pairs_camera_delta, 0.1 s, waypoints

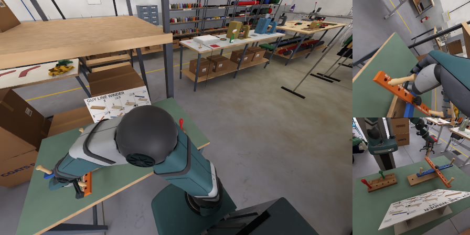R -453 286 526, -8 44 90, -95 23 -20, 3, tips 15 35 124, 16 61 125, 7 45 63. Base. Head -25 47. Camera 753, 0 -69 -73

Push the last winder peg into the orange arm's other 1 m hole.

position x=-4 y=+13 z=+5 rotation rx=-0.3 ry=-0.4 rz=+0.0 grip=-3 thumb thumb_x=+2 thumb_y=+12 thumb_z=-3 index index_x=+2 index_y=-12 index_z=-4 middle middle_x=+0 middle_y=+0 middle_z=+0 | base forward=+0 left=+0 turn_left=+0.0 | head pan=+0.1 tilt=+0.0
